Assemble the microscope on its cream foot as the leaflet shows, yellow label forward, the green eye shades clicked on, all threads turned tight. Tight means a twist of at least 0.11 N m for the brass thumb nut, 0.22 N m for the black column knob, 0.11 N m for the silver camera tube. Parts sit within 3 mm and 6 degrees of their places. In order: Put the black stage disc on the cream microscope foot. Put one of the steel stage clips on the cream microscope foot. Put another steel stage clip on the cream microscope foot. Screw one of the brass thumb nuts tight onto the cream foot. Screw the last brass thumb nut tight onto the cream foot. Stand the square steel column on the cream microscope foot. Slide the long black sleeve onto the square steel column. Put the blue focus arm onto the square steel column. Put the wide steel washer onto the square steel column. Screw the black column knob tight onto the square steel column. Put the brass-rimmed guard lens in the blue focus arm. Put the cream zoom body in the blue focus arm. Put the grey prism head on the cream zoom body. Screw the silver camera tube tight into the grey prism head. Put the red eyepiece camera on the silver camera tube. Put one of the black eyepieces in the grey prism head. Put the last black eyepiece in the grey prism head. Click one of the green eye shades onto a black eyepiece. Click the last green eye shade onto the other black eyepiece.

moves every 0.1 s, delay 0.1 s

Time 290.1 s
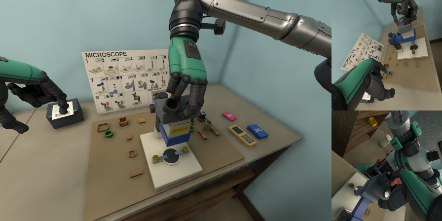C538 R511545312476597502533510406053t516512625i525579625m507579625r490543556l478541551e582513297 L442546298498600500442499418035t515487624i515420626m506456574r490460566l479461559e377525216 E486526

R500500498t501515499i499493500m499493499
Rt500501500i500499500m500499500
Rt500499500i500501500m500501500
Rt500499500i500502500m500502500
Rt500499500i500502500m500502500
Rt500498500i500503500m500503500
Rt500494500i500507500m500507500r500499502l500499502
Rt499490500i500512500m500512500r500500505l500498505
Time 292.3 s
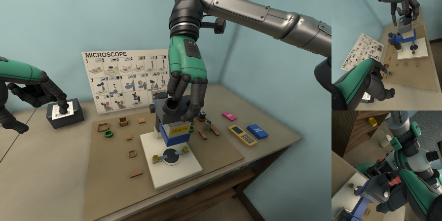C538 R511544312476597502533510406080t515499625i524594625m507594625r490540566l479539559e582513297 L442546298498600500442499418035t515487624i515420626m506456574r490460566l479461559e377525217 E486526

R502476498e495488497
R502462497500501501500e494468487
R508458497498508500500t500503500i500495500m500495500e499461479
R518466499496519499500t500509500i500490500m500490500e511475480
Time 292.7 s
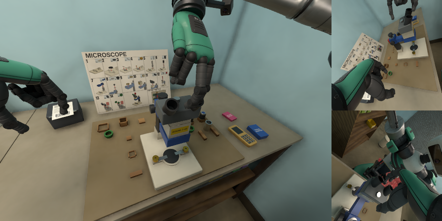C538 R512535312476597502533510406080t515499625i524594625m507594625r490540566l479539559e581507294 L442547298498600500442499418035t515487624i515420626m506456574r490460566l479461559e377525216 E486526

R527481504494528499500t500510500i500488500m500488500e523496486
R532496508493532499500t500509500i500488500m500488500e530508489
R534508511492533499500t500509500i500495500m500493500e533513488
R533515512493532498500t500509500i500495500m500495500
